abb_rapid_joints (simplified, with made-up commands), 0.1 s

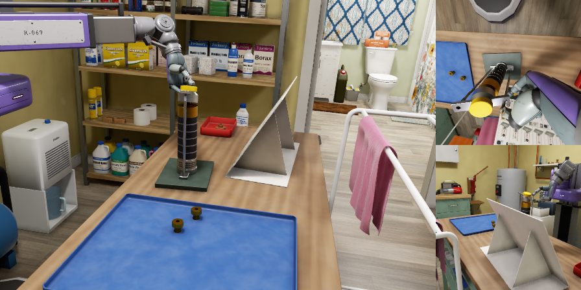R joints -41 92 101 -36 -83 -100, 614 273 262, 77 -57 -28, -21 19 -96, 5, tips 15 32 120, 15 71 122, 7 33 76, -8 29 70, -16 30 60. Torso joints 705. Base. Camera 908 -838 503, -17 92 -34, 98 19 5
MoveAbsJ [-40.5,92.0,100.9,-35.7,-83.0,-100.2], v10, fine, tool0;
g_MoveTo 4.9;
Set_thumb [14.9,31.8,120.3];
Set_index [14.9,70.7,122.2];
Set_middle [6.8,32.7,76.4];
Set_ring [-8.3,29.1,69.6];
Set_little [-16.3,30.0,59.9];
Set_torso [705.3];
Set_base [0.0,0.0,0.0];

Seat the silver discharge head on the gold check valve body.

MoveAbsJ [-40.5,92.0,101.1,-35.0,-83.1,-100.3], v30, fine, tool0;
g_MoveTo 0.0;
Set_thumb [24.7,81.7,81.9];
Set_index [28.9,9.7,81.5];
Set_middle [6.9,31.8,71.1];
Set_ring [-8.2,28.8,64.3];
Set_little [-16.3,31.1,57.4];
Set_base [0.1,0.0,0.0];
